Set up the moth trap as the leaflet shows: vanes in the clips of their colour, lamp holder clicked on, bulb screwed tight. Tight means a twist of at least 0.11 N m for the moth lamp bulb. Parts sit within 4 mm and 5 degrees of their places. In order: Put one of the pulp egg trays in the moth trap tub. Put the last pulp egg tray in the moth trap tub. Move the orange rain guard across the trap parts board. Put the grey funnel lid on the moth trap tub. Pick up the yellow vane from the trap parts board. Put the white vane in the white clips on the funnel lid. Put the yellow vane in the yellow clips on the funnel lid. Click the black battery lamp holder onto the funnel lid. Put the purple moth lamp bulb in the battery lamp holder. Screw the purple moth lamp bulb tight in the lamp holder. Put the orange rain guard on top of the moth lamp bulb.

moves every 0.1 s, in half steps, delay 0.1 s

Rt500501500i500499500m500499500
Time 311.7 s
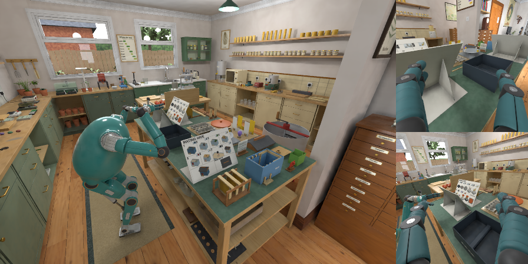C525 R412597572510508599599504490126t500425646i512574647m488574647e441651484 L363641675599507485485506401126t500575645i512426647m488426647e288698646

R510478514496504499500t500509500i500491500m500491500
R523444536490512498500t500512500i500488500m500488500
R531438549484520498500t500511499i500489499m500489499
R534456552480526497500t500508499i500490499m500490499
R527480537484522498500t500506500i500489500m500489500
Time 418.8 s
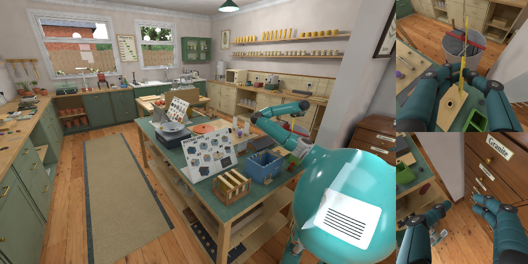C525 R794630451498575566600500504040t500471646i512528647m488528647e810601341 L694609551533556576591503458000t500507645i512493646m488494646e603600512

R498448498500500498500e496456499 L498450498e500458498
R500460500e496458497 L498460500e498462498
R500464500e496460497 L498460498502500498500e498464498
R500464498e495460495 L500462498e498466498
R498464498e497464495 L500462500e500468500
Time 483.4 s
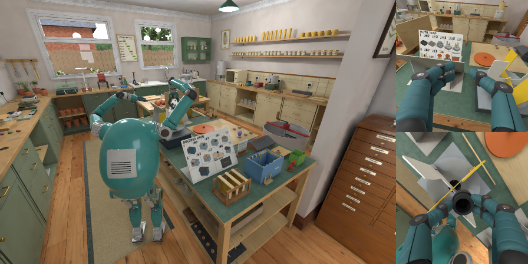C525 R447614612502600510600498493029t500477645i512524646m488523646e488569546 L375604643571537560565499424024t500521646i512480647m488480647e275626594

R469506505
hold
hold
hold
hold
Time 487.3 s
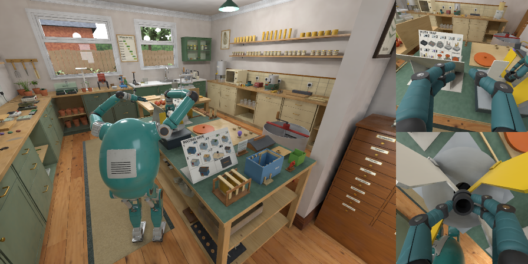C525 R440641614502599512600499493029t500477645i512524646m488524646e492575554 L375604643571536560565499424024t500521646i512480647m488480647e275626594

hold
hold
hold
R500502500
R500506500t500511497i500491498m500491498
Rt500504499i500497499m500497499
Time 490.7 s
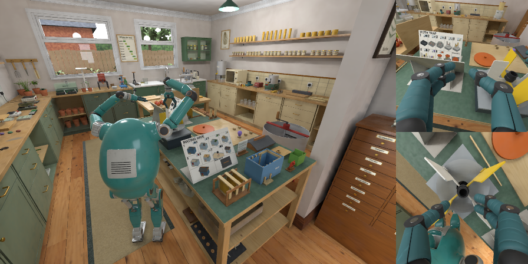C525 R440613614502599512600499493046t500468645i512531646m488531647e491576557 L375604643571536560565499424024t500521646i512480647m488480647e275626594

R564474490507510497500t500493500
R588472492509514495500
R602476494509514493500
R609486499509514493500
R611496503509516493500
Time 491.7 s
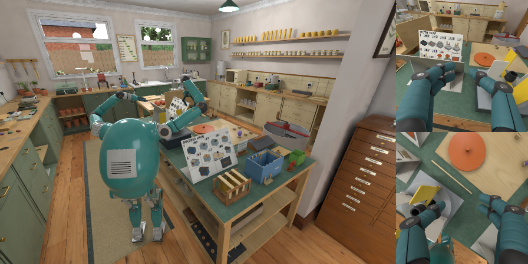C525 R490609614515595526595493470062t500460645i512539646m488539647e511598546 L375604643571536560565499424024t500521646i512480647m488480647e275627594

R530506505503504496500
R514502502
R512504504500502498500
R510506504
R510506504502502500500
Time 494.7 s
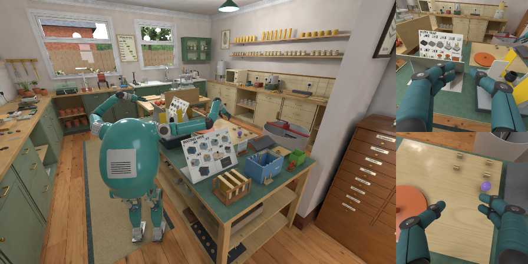C525 R574649627545580539572493431062t500460645i512539646m488539647e520624539 L375604643571536560565499424024t500521646i512480647m488480647e275626594

R587566499513520492500e498516510
R586568493516520490500e501524508
R583566487516520490500e501534508 Le500502500
R568560482515518492500e501538508
R549548483511516494500e499534506
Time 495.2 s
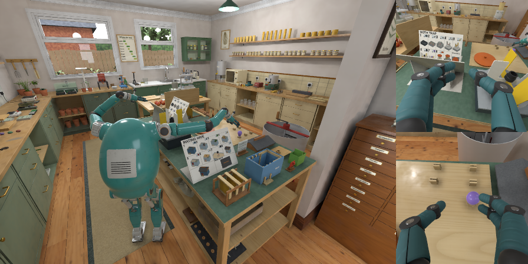C525 R596665625557572539559497420062t500460645i512539646m488539647e520630541 L375603643571536560565499424024t500521646i512480647m488480647e275626594

R528526490507510495500e498516500
R511510496
hold
hold
hold
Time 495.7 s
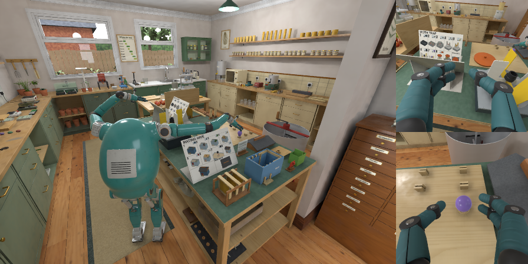C525 R603671622562568539553500415062t500460645i512539646m488539647e520634542 L375604643571536560565499424024t500521646i512480647m488480647e275627594

hold
R509522505502500498500t500501500i500499500m500499500
R517542509t500504500i500497500m500497500
R515546508502502498500t500503500
R509536507t500503500
R507532505t500500501
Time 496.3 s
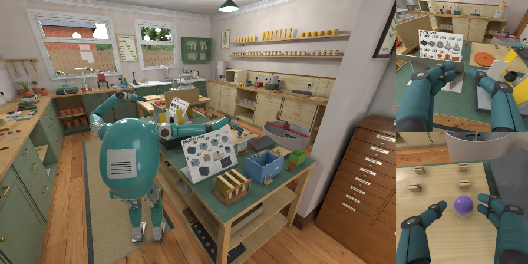C525 R606680624563567539552501415056t500463645i512537646m488536647e518640546 L375604643571537560565499424024t500521646i512480647m488480647e275627594

R508528503t500499500
R504518503t500499500
hold
hold
Rt500504500i500496500m500496500
Rt500512500i500488500m500488500
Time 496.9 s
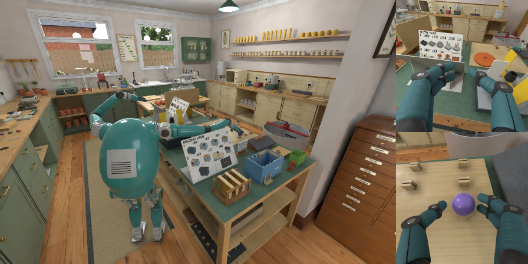C525 R607684625563567539552501415055t500463646i512536646m488535647e518642548 L375604643571536560565499424024t500521646i512480647m488480647e275627594

Rt500512500i500488500
Rt500503500i500498500m500497500
Rt500505499i500497499m500495499
Rt500509497i500495498m500493498
hold
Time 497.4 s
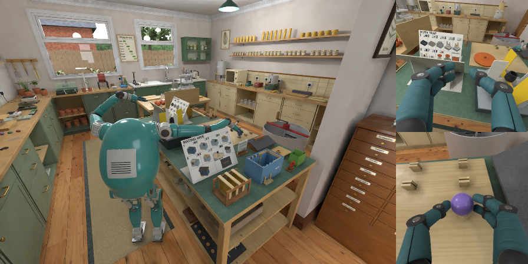C525 R607684625563567539552501415038t500472645i512527646m488527647e518642548 L375604643571536560565499424024t500521646i512480647m488480647e275627594

Rt500509498i500494499m500491498
Rt500508498
hold
hold
R500486500
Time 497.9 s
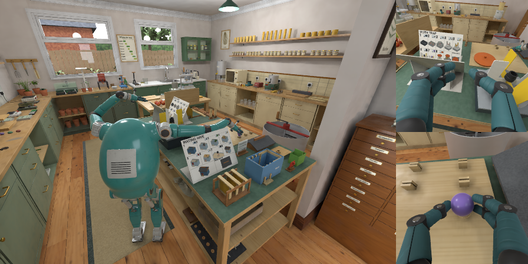C525 R607684625563567539552501415037t500473645i512526646m488527647e518642548 L375604643571536560565499424024t500521646i512480647m488480647e275627594

R500470500
R500460500
R500456500
R500450498
R500448498
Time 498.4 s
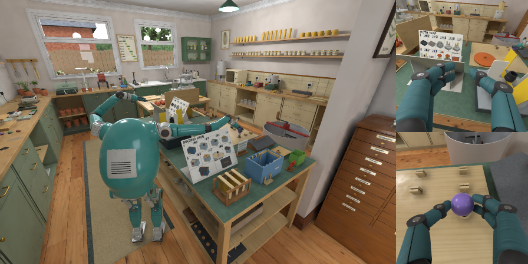C525 R607673625563567539552501415037t500473645i512526646m488527647e518637548 L375604643571536560565499424024t500521646i512480647m488480647e275627594

R500466500
hold
R500500500
hold
hold
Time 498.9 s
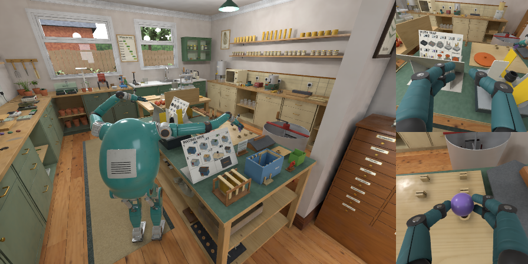C525 R607669625563567539552500415037t500473645i512526646m488527647e518635548 L375604643571536560565499424024t500521646i512480647m488480647e275627594

hold
B500504500
B501512501
B501520502
B501526503
B501530504
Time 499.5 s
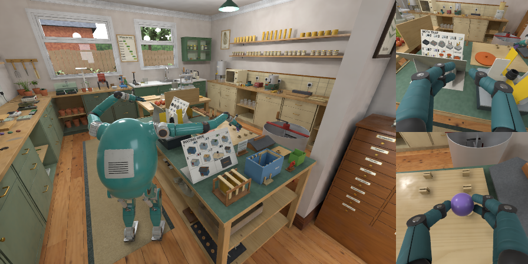C525 R599669626563567540553500415037t500473645i512526646m488527647e511635549 L366604643571537560565499424024t500521646i512480647m488480647e267627593

B502531504
B502530504
B502527503
B501522502
B500515501
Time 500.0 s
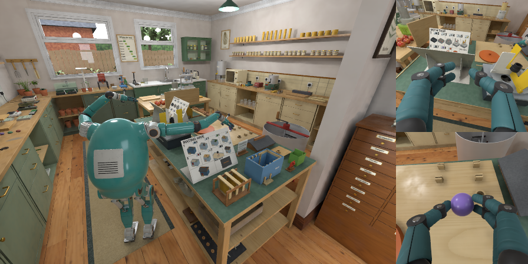C525 R581668629563567540554500416037t500473645i512526646m488527647e495635550 L349604643570536561566499425024t500521646i512480647m488480647e250627592

B500507501
hold
hold
hold
hold
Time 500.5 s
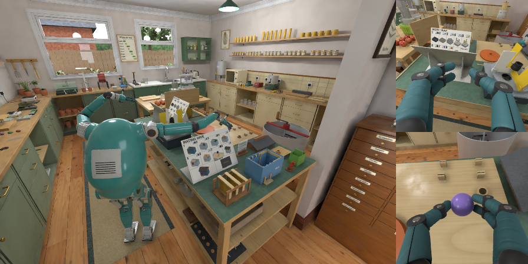C525 R580669629562567540554500416037t500473645i512526646m488527647e493635550 L348604643570537561566499425024t500521646i512480647m488480647e248627592

R493472509500494500500
R486444522500488500500
R477420529500482500500
R467410529500478500500
R457404528500476500500
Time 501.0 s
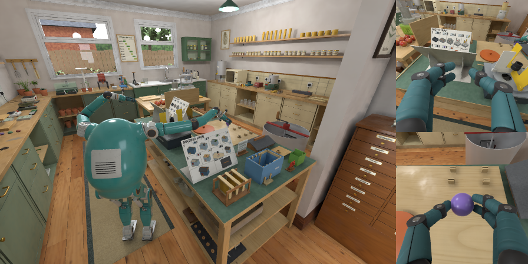C525 R575653635557567548564500423037t500473645i512526646m488527647e492628552 L347604643570536561566499425024t500521646i512480647m488480647e248627592

R452406525500476500500
R446410522500474500500
R439414517500474500500
R433420512500474500500
R428422509500472500500
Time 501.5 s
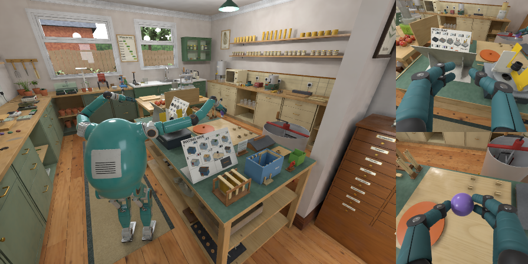C525 R559629641544567560580500441037t500473645i512526646m488527647e492619550 L347604643570536561566499425024t500521646i512480647m488480647e248627592

R420428504500472500500
R417434499500472500500
R414440495500472502500
R408444494500472502500
R407450489500472500500
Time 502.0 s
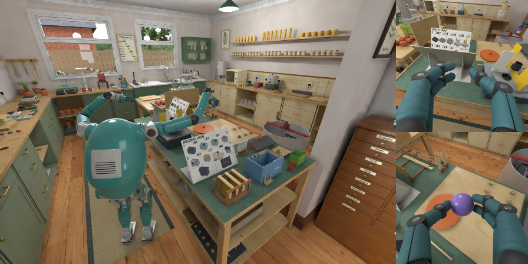C525 R538612641529567569592500461037t500473645i512526646m488527647e492618548 L347604643570536561566499425024t500521646i512480647m488480647e248627592

R405456487500472500500
R403462483500472502500
R402468481500474502500
R398474478498472502500
R396478478498472502500
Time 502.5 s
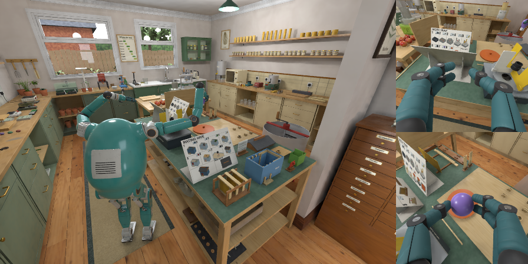C525 R509601636510567574599499488037t500473645i512526646m488527647e493621548 L347604643570536561566499425024t500521646i512480647m488480647e248627592

R397484474500472502500e502502498
R397488472500472502500
R397494470500472502500
R397500470500472502500
R398504468498474502500
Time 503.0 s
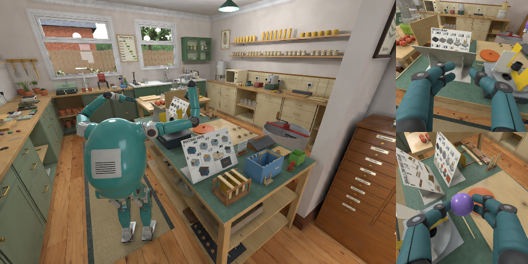C525 R480598628491567574599499513037t500473645i512526646m488527647e493623548 L347604643570537561566499425024t500521646i512480647m488480647e248626592

R398508468498474502500
R398514466500474502500
R400518464500472502500
R403520463498472502500
R407524463498474502500
